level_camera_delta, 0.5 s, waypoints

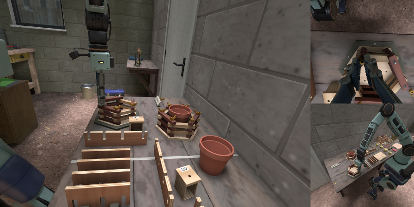R -195 235 568, 1 100 0, -44 0 90, 11. Base. Camera 334, 3 38 92, 100 -8 0

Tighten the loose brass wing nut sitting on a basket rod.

R500500500501622500496 B500500500
